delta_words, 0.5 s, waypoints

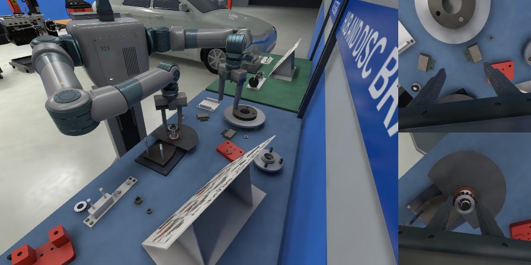R -110 509 675, 0 100 0, 96 0 28, 52. L 149 428 787, 0 100 0, 61 0 -79, 90. Base. Camera 607, 1 62 79, 100 -2 0

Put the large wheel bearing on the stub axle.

R right 1 down 4 away 1 tipaway 0 close 10 L right 0 tipaway 0 B500500500
